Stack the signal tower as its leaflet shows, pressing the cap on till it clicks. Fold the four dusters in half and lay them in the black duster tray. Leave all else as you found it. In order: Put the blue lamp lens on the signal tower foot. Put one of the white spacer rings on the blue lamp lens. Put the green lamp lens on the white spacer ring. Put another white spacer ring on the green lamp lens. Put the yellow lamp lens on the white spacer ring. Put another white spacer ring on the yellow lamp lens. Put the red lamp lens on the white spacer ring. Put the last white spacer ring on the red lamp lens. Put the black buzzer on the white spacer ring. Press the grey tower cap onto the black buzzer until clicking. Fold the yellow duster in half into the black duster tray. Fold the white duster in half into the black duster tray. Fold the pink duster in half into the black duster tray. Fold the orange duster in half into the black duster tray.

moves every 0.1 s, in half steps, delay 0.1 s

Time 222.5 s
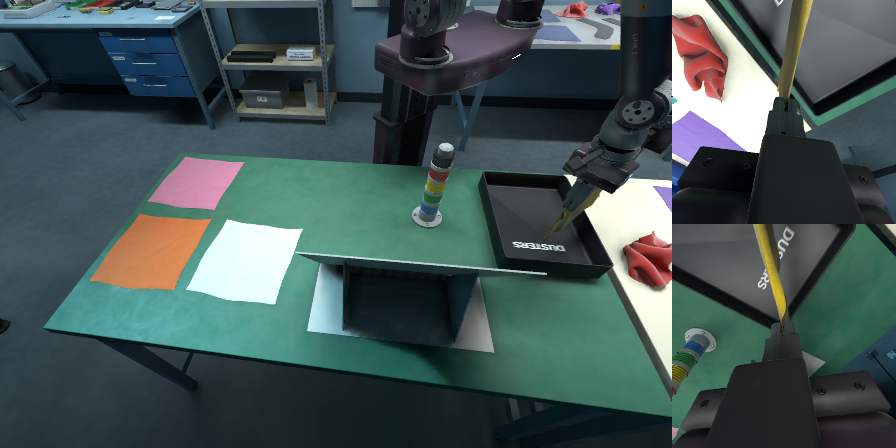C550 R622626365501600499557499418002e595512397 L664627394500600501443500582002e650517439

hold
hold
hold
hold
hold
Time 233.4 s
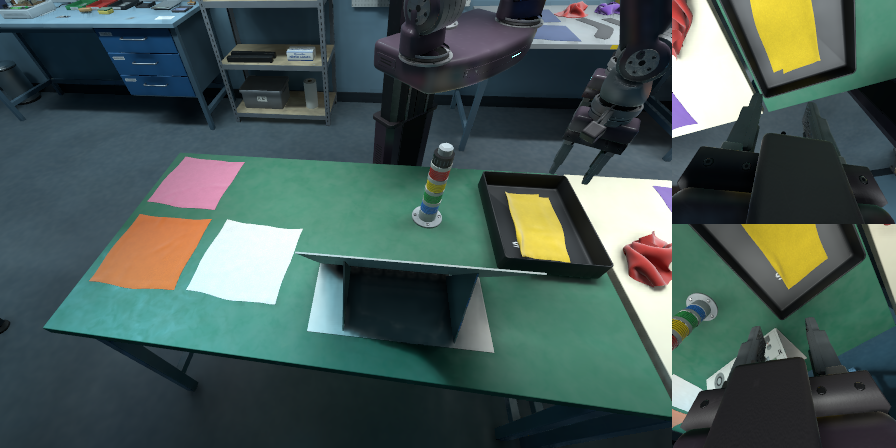C550 R618609373500600500578500437050e589498405 L650611413500600500422500562050e639497453

R543476507500532500500 L586474468499532498500
R546482507502530499500 L584482469500532497500
R539490506502524499500 L570490474500524497500
R528494505500516500500 L550494481499516498500
R514496504 L525496489499510498500
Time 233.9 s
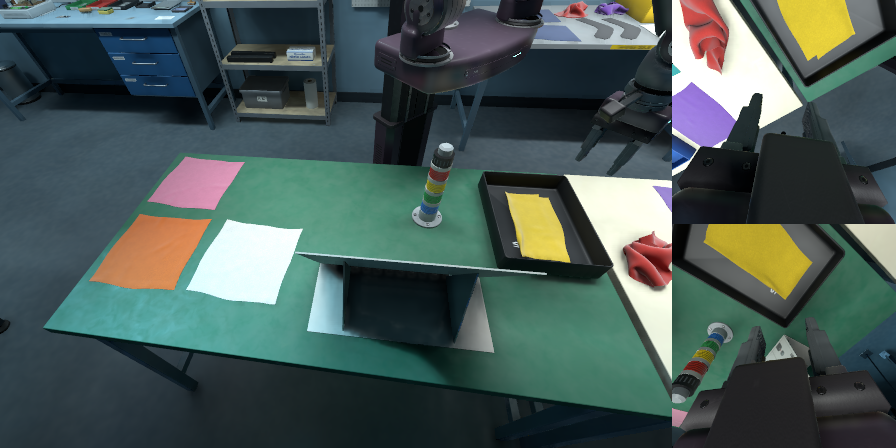C550 R629605374500600500559500419050e593498408 L670606404500600500441500580050e650499451

R503496503499502498500
R497498503
hold
hold
hold
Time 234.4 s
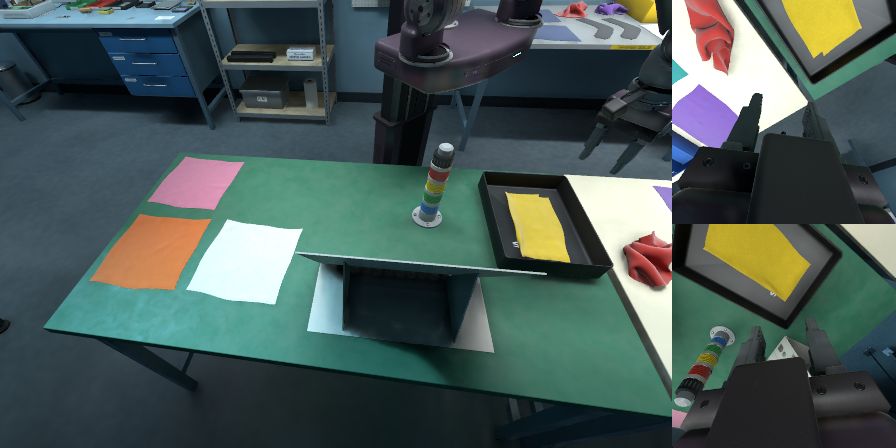C550 R630605374500600499557499418050e594498409 L672606404500600500443500582050e652500451

B500498499
B498493494
B496486488
B494478482
B491471476
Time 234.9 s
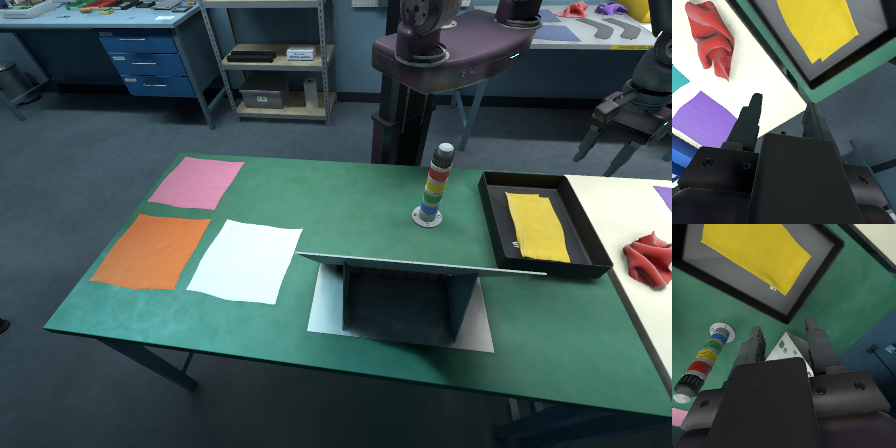C550 R622605371500600499554499416050e586498406 L665606399500600499446500584050e645500446

R492498497502500499500 B489464470
R494498500 B487458465
B485452461
B483447456
B482443452
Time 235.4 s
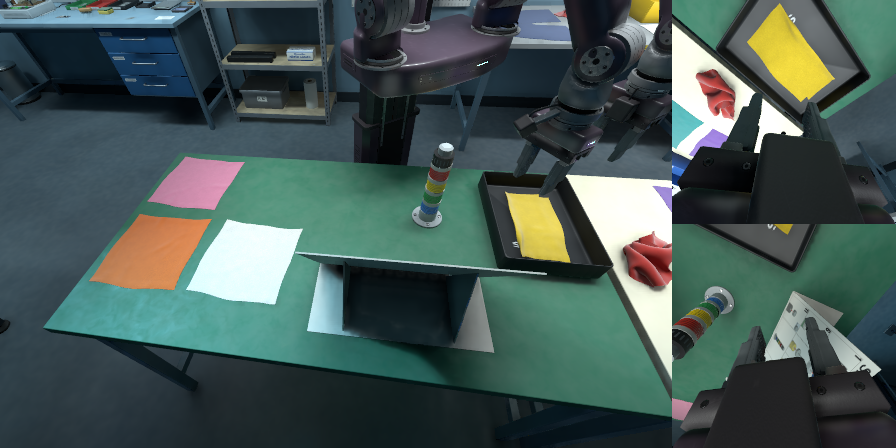C550 R586605360500600500544500410050e559498401 L632606383500600500456500590050e622500435

B481439449
B479436447
B478434445
B478433444
B478432443
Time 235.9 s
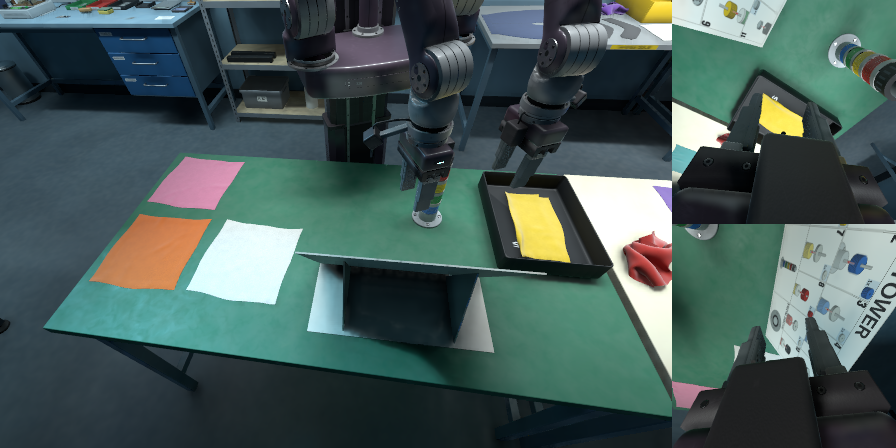C550 R525605353500600500525500403050e509498398 L575606366500600500475500597050e577500419

B478433444
B478434445
B479436447
B480439449
B482443452
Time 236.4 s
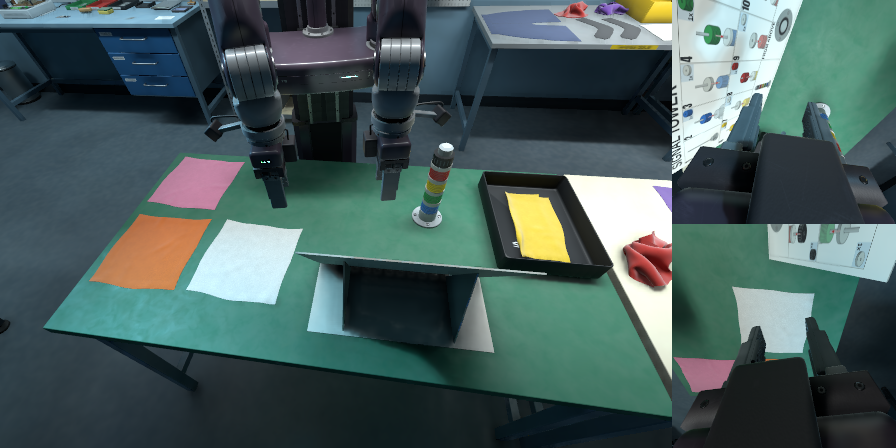C550 R461605358500600500504500400050e454498406 L513606361501600500495500600050e526500412

B484448456
B485453461
B487458466
B489464471
B491472476
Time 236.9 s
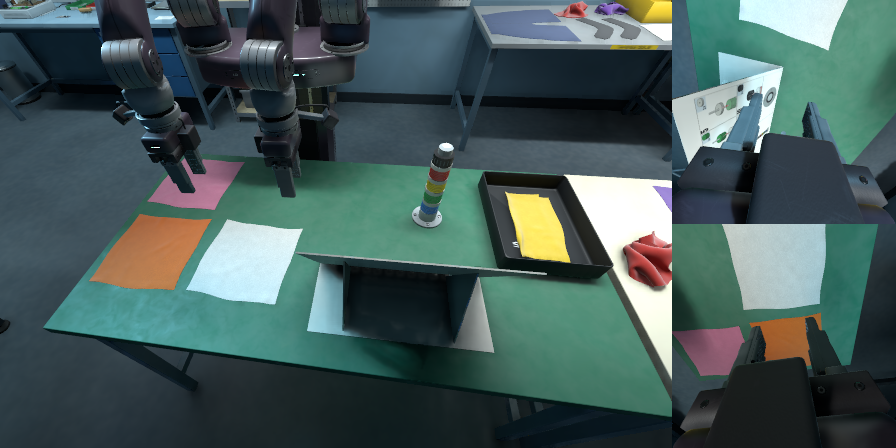C550 R417605371500600500489500401050e415498419 L468606365500600499511500599050e486500414

B494479482
B496486488
hold
hold
hold
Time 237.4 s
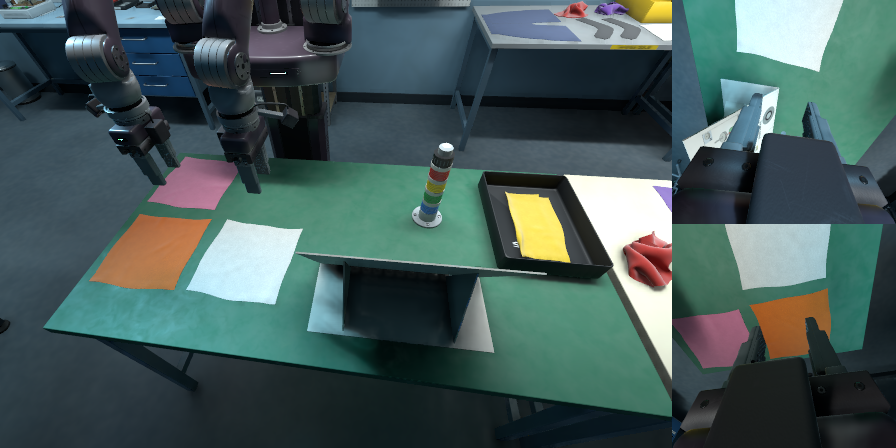C550 R403605376500600500484500401050e401499426 L454606368500600499515500599050e472500416

hold
L498498504
hold
hold
hold
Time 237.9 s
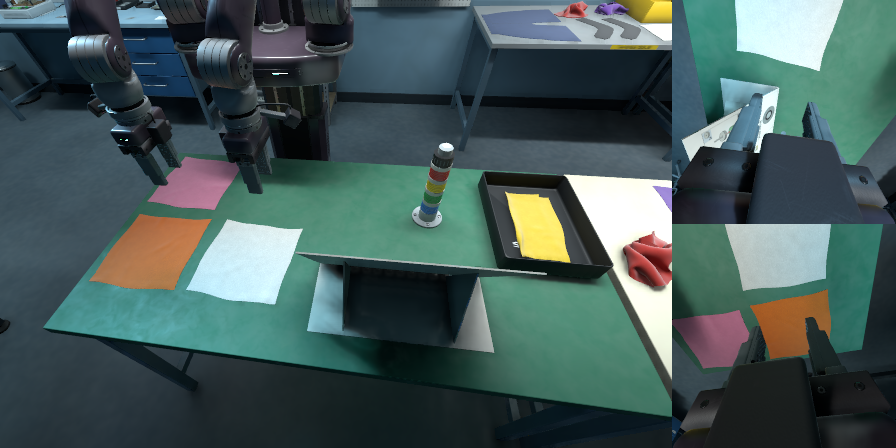C550 R403605376500600500485500401050e401498426 L454606368500600499515501599050e472500416

hold
R501520502 L500520500
R500546503 L499544498
R498570501500502500500 L497568497500502500500
R500586500 L498584494
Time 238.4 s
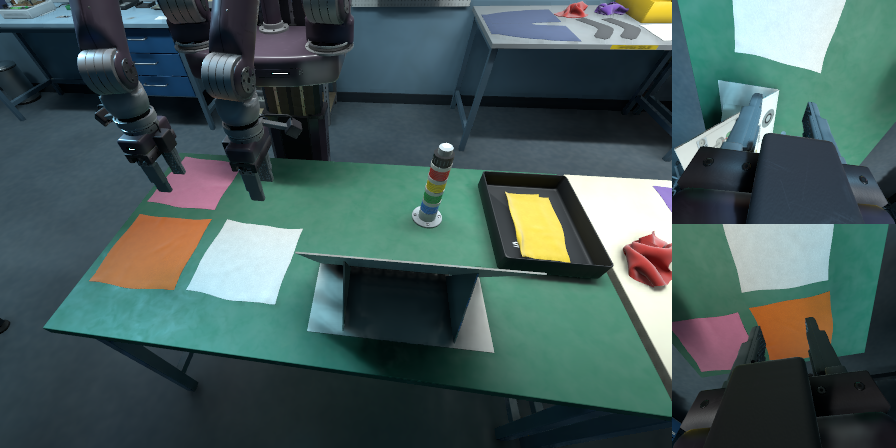C550 R404612376500600500484500401050e401501423 L454613368500600500516500599050e471503414

R500592500500502500500 L498590494498502501500
R501592502 L499592496498504501500
R501592504497502500500 L497592497
R501592504497504500500 L497590497497502500500
R500594503 L499590496497502500500
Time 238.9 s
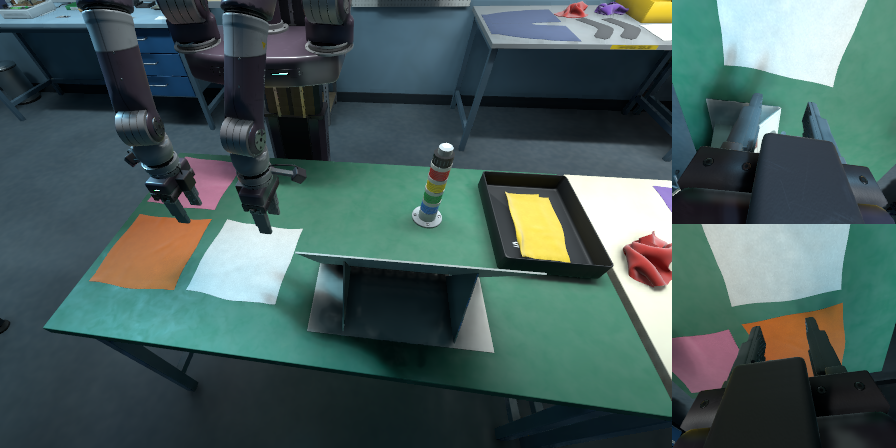C550 R404637376500600501482500402050e402519414 L454638366500600500518500598050e468521405

R500594500 L498592494
R500594500497502500500 L498592494498502501500
R501590502 L498588494
R501570502497502500500 L499568496497502500500
R500546503 L499546498
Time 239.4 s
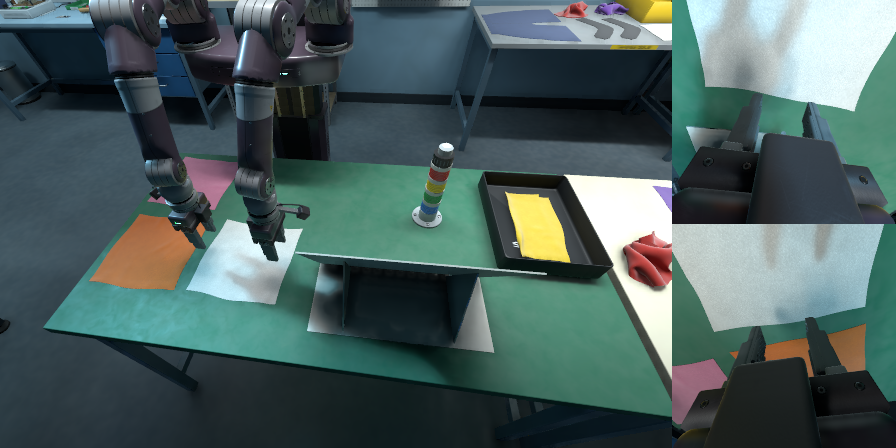C550 R404664375500600501480500402050e402544408 L453664364500600500520499598050e466547400

R500522503 L498522501
L500506503
hold
hold
R497510497 L498512501
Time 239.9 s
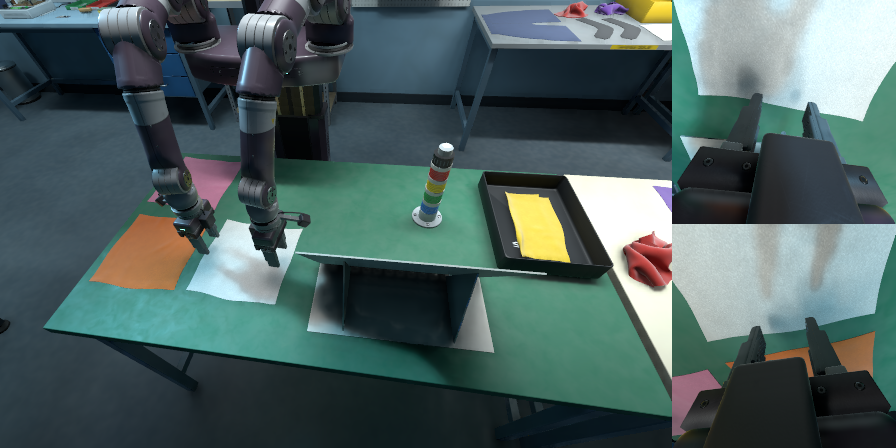C550 R404667376500600500480500402050e402547408 L453667364500600499520501598050e466550400

R495522494 L498526501
R496528498 L500532503
R500526500 L498528501
R501522502 L498522501
R500516503 L501518502
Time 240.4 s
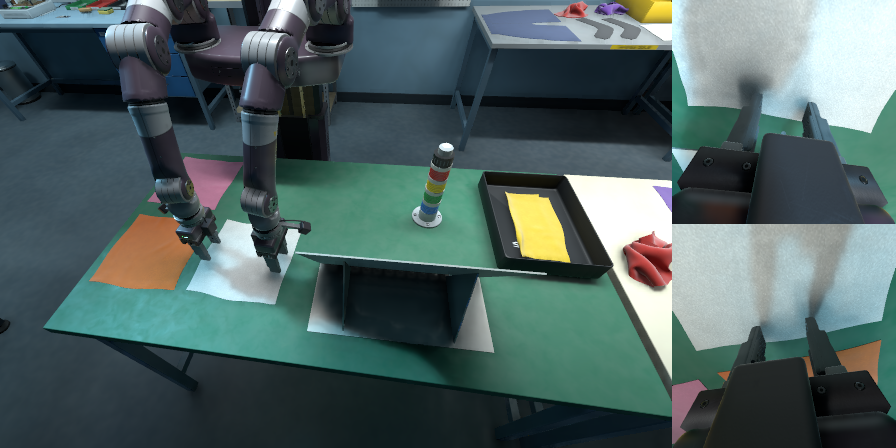C550 R403674375500600500480500402050e402555408 L453675364500600500520500598050e466558400

R500512503 L501512502
R500508500 L500508503
R500506500 L500506500
R500504503 L501506502
R500502503
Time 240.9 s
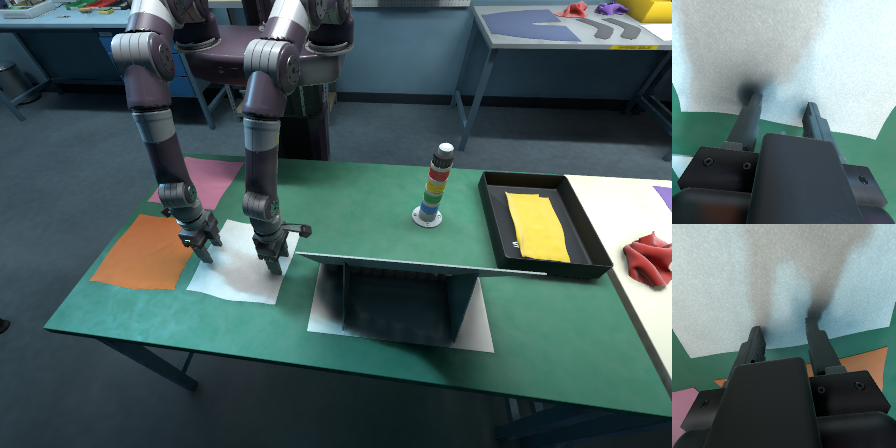C550 R403676375500600500480500402049e402557408 L453677364500600500520500598050e466560400

hold
hold
R500504503500500500496 L498504501498500501496
R500504503500500500492 L498504501498500501490
hold
L500504500
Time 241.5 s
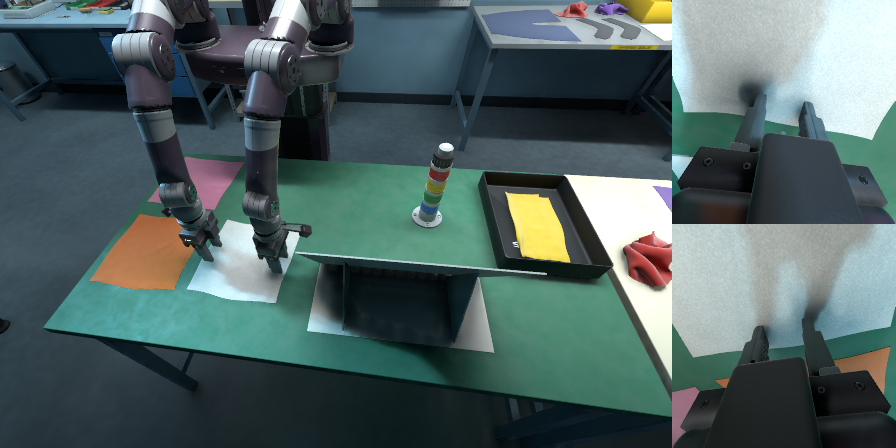C550 R403677375500600500480500402042e402558408 L453677364500600500520500598041e466561400

R499502498500500500496 L500504500500500500497
hold
hold
R500502500497500500500
hold
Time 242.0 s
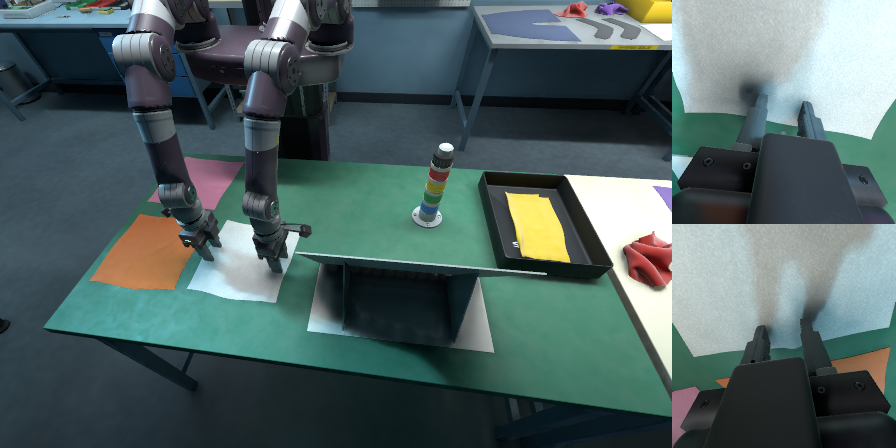C550 R403677375500600501480501402038e402558408 L453677364501600500520500598038e466561400

hold
R499502498500500500497
R499502498500500500509
hold
R500502500
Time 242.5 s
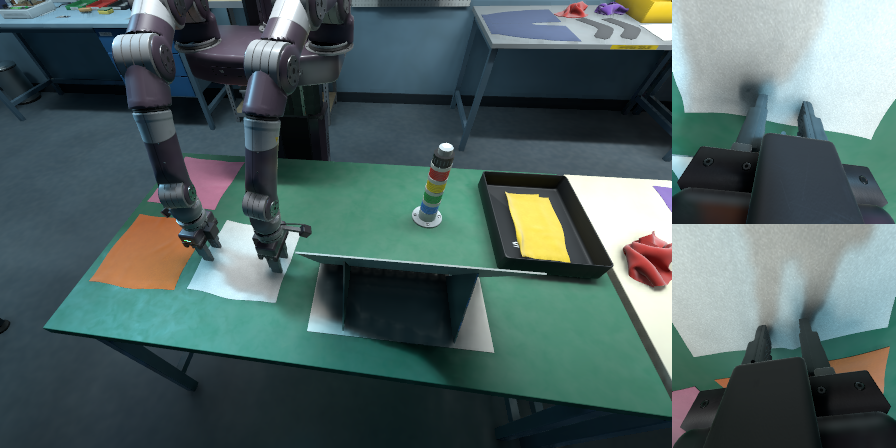C550 R403677375500600501480501402036e402558408 L453677364501600500520500598038e466561400

hold
R501502502497500500496 L500504500498500501496
hold
hold
R500504500500500500500
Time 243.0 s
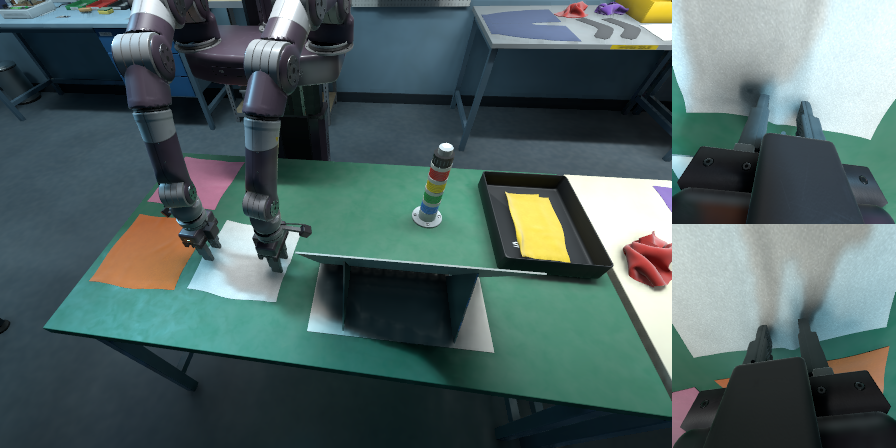C550 R403676375500600500480500402034e402558408 L453677364500600500520500598035e466561400

R500504500500500500496 L500504500500502500495
hold
L501504502498500501500
R500502500497500500495 L501504502498500501495
hold
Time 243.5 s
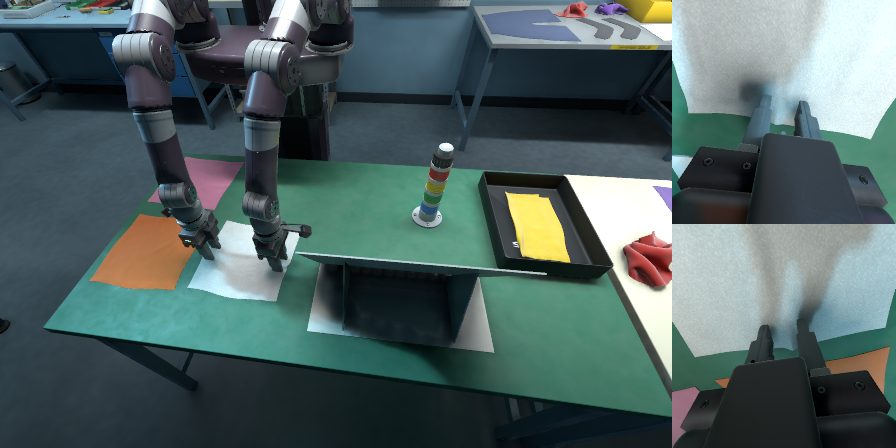C550 R403677375500600500480500402026e402558408 L453677364500600499520501598026e466561400

R500502500500500500500
hold
R500502500500500500496 L500504503500500500496
hold
hold
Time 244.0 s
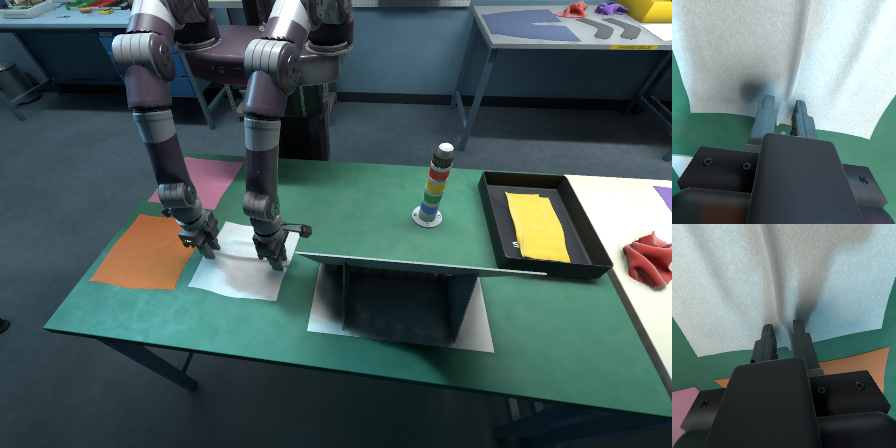C550 R403677375500600501479501402022e402558408 L453677364500600499520501598023e466561400

hold
R500502500497500500495 L500504503500500500495
hold
hold
hold
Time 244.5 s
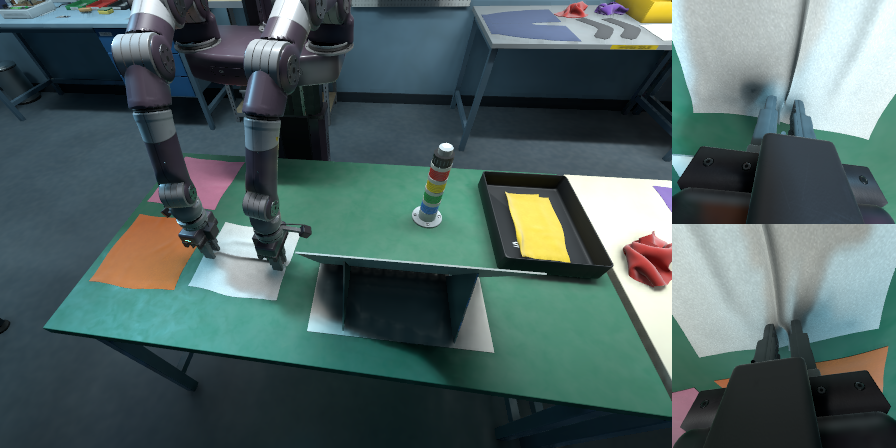C550 R403676375500600500479500402018e402558408 L452677364500600499520501598019e466560400

R500504503500500500496 L502504506502500499495
hold
hold
hold
R500502503500500500493 L501504504500500500493
R500502503500500500493 L501504504502500499493
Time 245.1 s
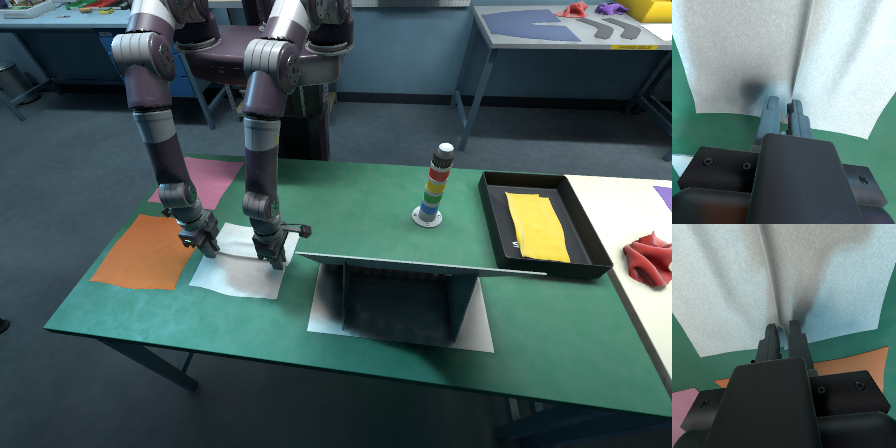C550 R403677375500600500479500402014e402558408 L452677364500600499520501598014e466560400

R500502503500500500495 L502504506
hold
hold
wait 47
R500488503 L502488506
R500468503 L504470507
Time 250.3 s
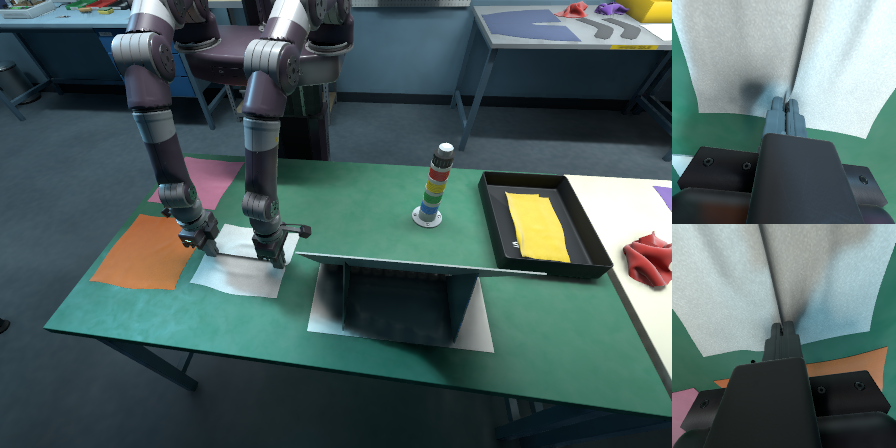C550 R403676374500600500479500402002e402558408 L452677363500600499520501598006e466561400

R500448503 L501448504500500500495
R500436506 L501436504
R500432506 L500432503
R500434503 L501434504
R500436500 L501436504
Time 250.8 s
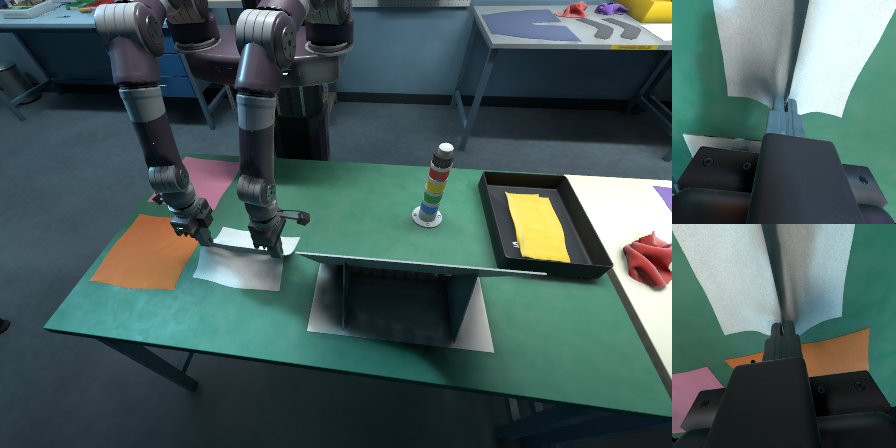C550 R403663375500600499479499402002e402544408 L453664364500600499520501598002e466547400

R498440501 L501438504
R498440507500498500500 L501440510500498500500
R499440514500496500500 L500440518
R498442523501496502500 L501442528502496499500
R497444530503496500500 L500444537502496499500
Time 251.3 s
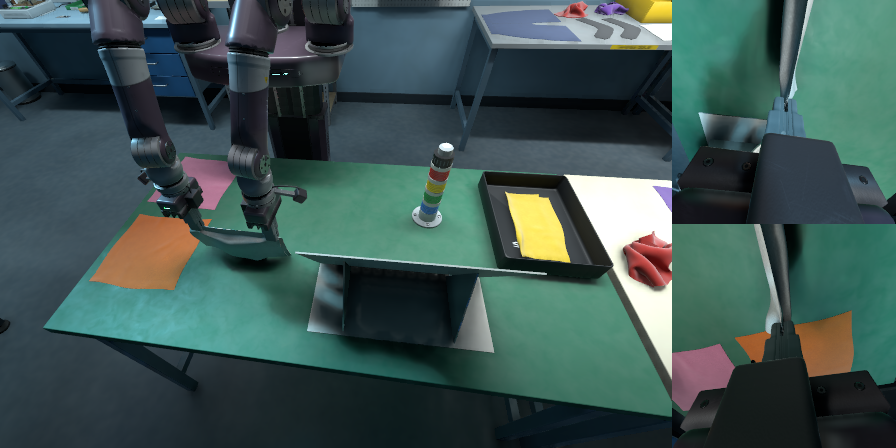C550 R403647376500600499481499402002e401528411 L453648366500600499519501598002e467531403

R497446537502496499500 L498444544500496500500
R497448542500496500500 L497446551502496499500
R497448548501496502500 L498448555502496499500
R495450549501496502500 L499452557503496500500
R497462542 L500462548
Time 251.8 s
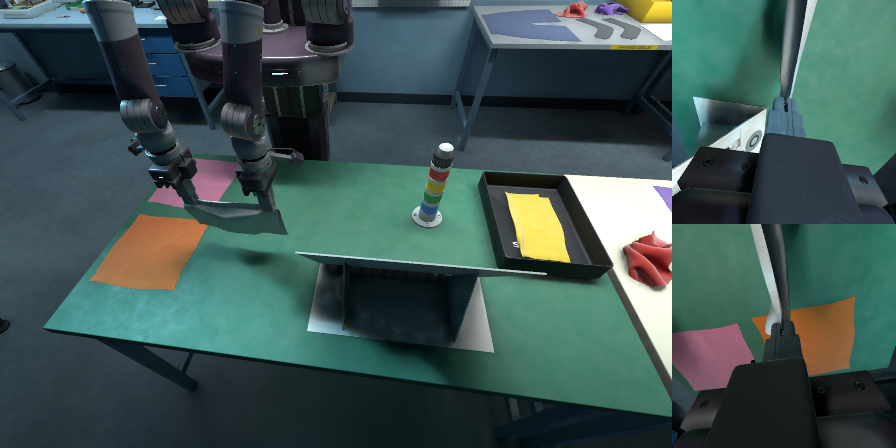C550 R402632385500600499484499401002e401512418 L452633378500600498515502599002e466514411

R499476530503498500500 L499474535
R499488514 L500488518
R498496504 L500496506
hold
hold
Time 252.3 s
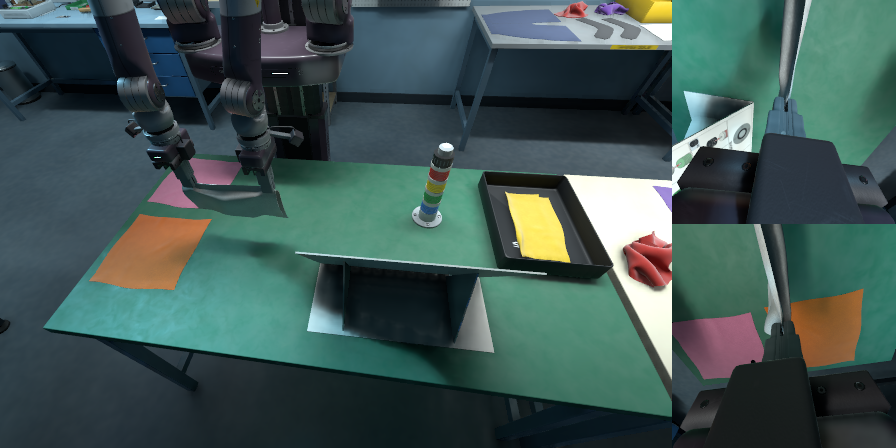C550 R402626392500600500486500401002e400506423 L452627385500600500514500599002e466508416

hold
hold
R501498504 L501498504
hold
R500498503
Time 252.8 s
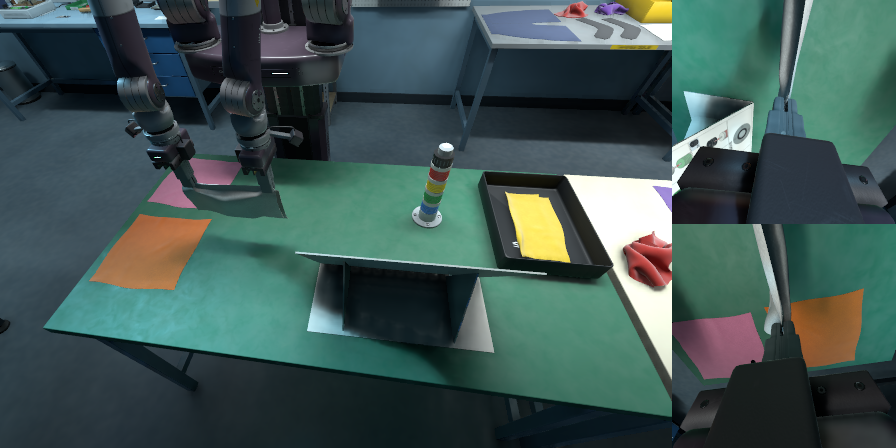C550 R402626392500600500486500401002e401506423 L452627385500600500514500599002e466508416

hold
hold
hold
hold
hold
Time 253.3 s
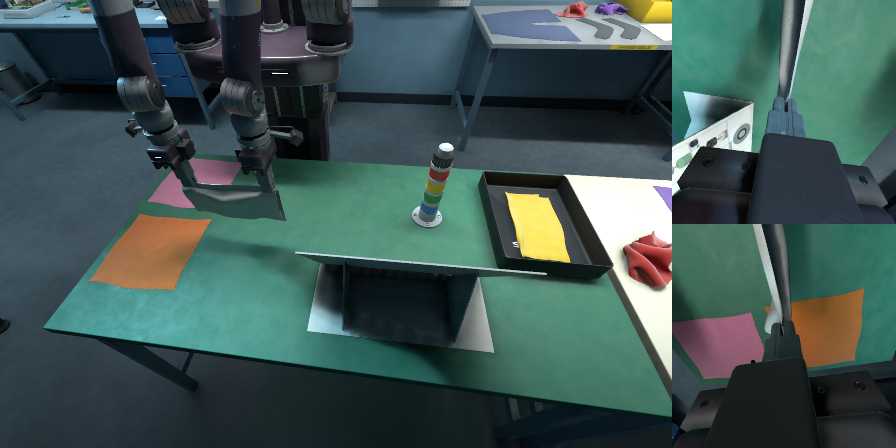C550 R402626392500600500486500401002e401506423 L452627385500600500514500599002e466508416

hold
B501503502
B502510507
B504518513
B506525518
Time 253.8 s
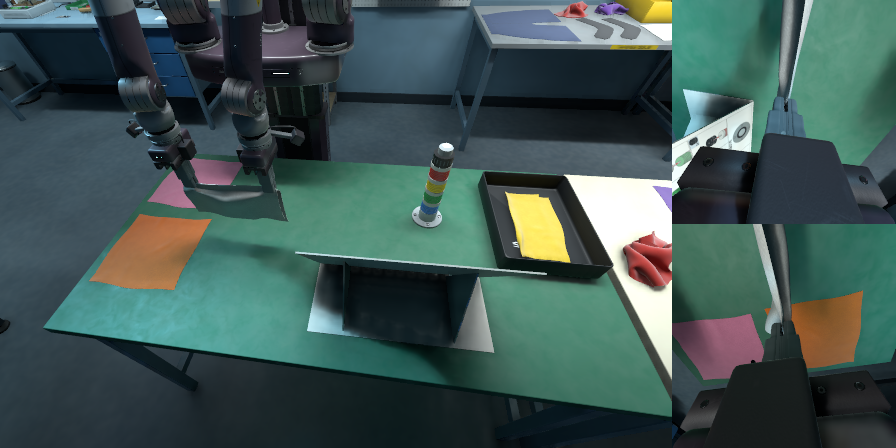C550 R405626391501600500487500401002e406506420 L455627385500600500513500599002e472508415

B507532523
B509539529
L503498503 B510545533
B511550537
B511555541
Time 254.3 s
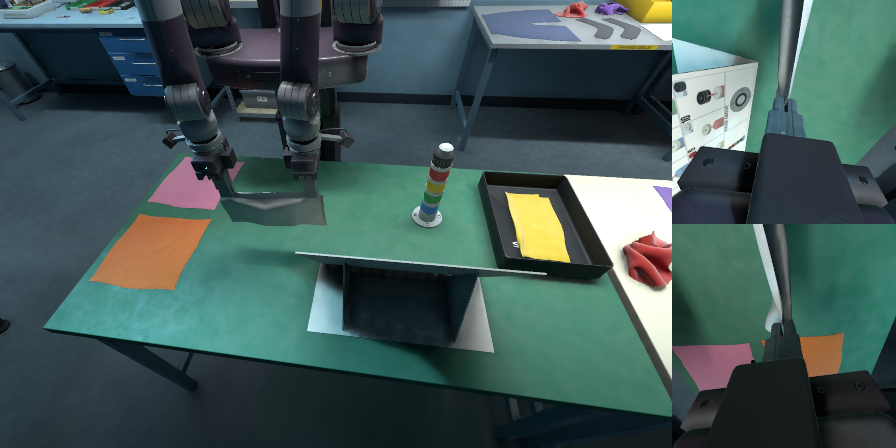C550 R432626381500600500496500400002e428506411 L482627379500600500504500600002e494508412

B512560544
B513564546
B514567549
B514569550
B514570551
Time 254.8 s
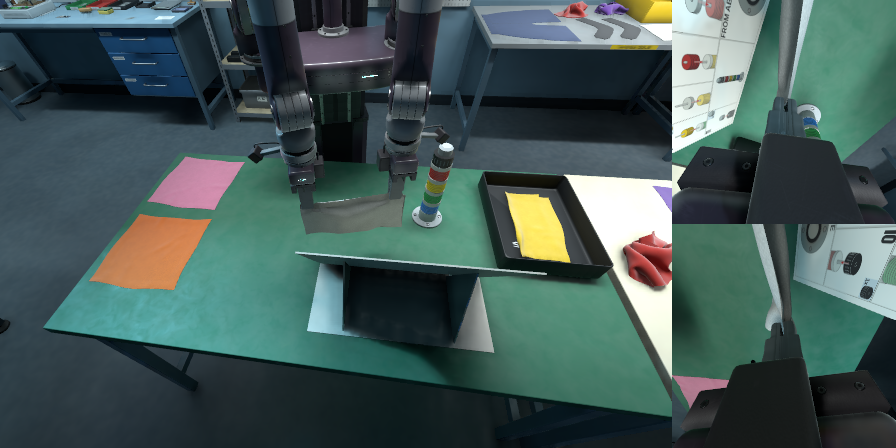C550 R483626370500600500513500401002e474506399 L533627377500600500487500599002e539508411

B514570551
L498496504499498498500 B514570551
B513568550
L500498503 B513566548
B513563546
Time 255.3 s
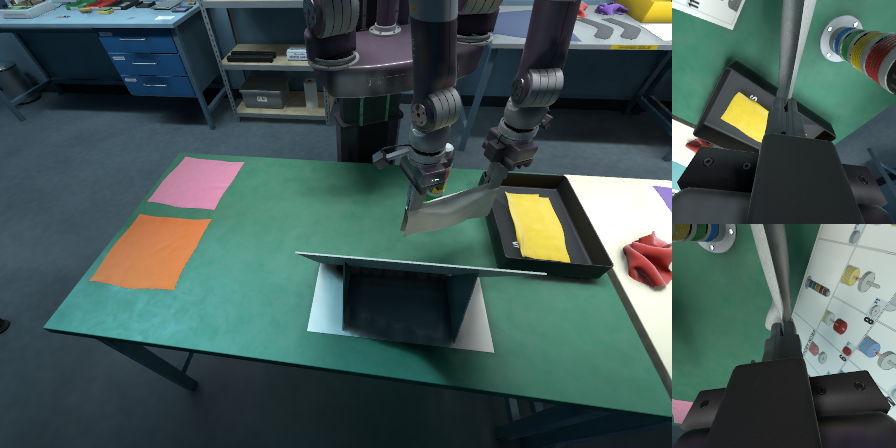C550 R543626368500600500532500405002e528506395 L591627384500600499468501595002e590507419

B512559543
B511555540
B510550536
B509543532
B508536527
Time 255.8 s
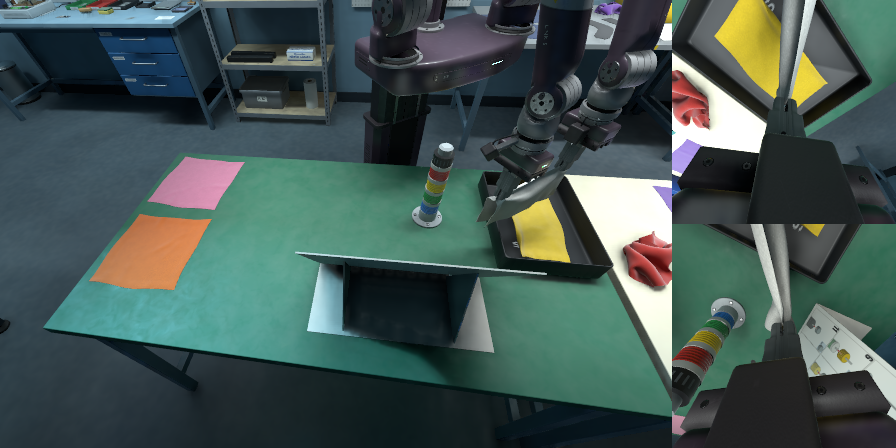C550 R593626376500600500547500412002e573506400 L637627399500600499453501588002e630507433

B507530522
B506523517
B504515511
B502508506
hold
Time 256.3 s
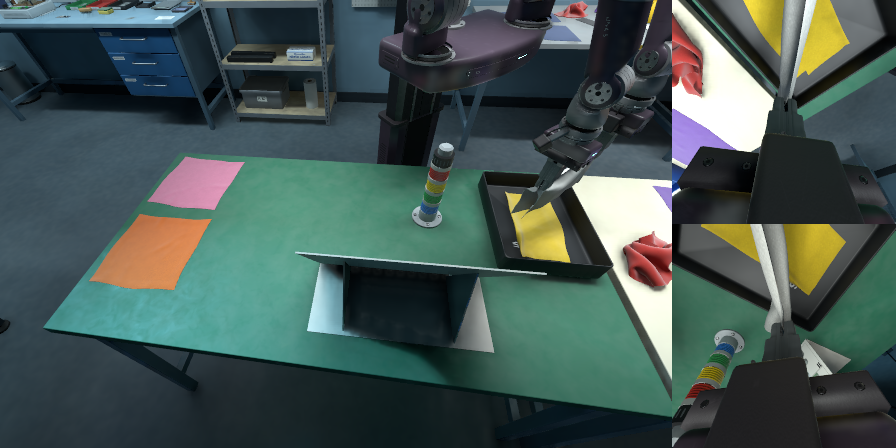C550 R616626382499600500553500415002e594506404 L658627409500600499446501584002e649507442

hold
hold
hold
hold
hold
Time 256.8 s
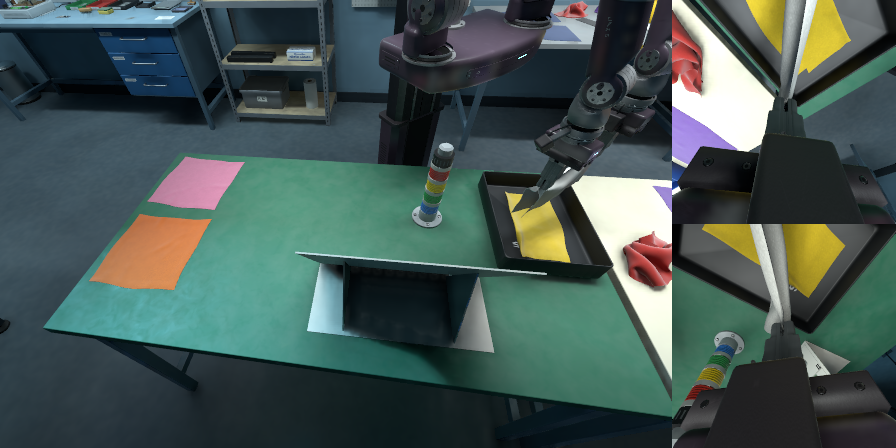C550 R616626382500600500554500416002e595506405 L658627409501600500446501584002e650508442

hold
hold
hold
hold
hold
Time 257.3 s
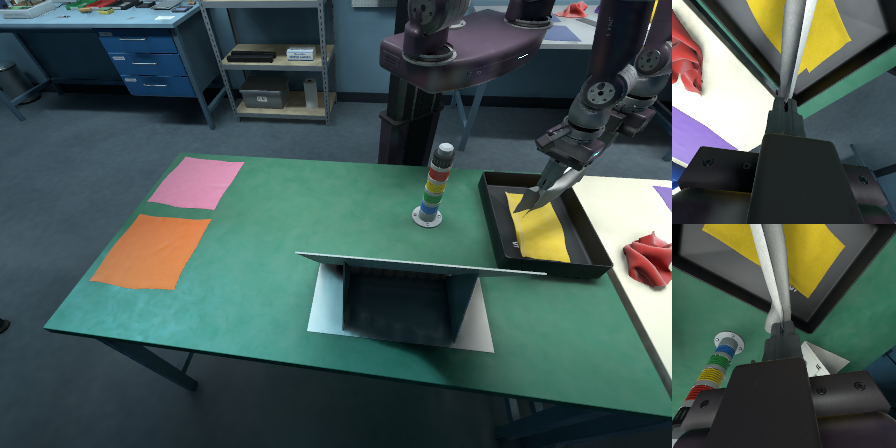C550 R616626382500600500554500416002e595506405 L659627409501600500446501584002e650508442

R501498502
R509498495500494500500 L502498506500494500500
R519498489500486500500 L505498509500486500500
R530498482500478500500 L508500509500478500500
R536500477500474500500 L509500511500474500500
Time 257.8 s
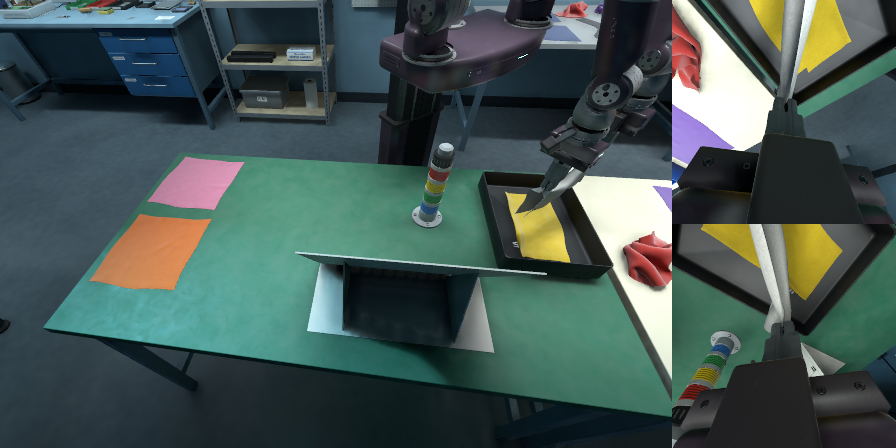C550 R618626381500600500558501418002e596507404 L659627410501600500442501581002e650507443

R538500477499472498500 L509500513500472500500
R540500479499472498500 L506500513500472500500
R538500480499472498500 L502500514500472500500
R537500481499474498500 L501502513500474500500
R538502483497474500500 L499502511500474500500
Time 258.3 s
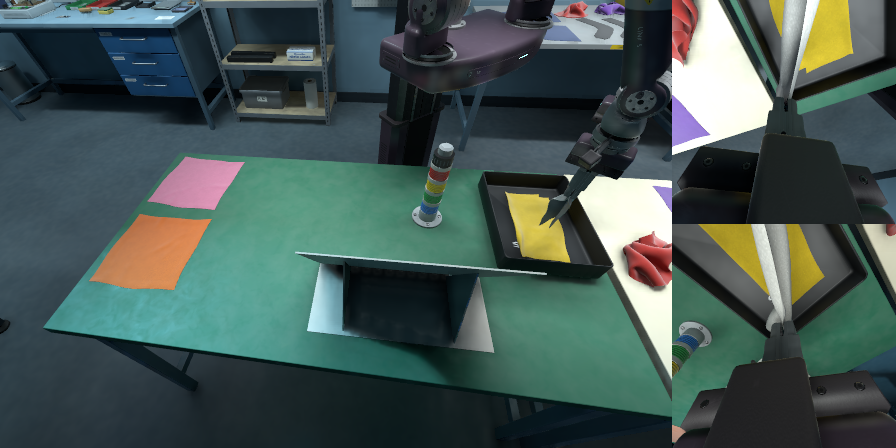C550 R629627374500600501577501436002e601512402 L661627413501600500423501564002e652507444

R538502483498472501500 L498502510500472500500
R537502484500472500500 L497502508500472500500
R538502486499472498500 L494504508500472500500
R535504488499472498500 L491504508500472500500
R535504491499472498500 L490504506500472500500
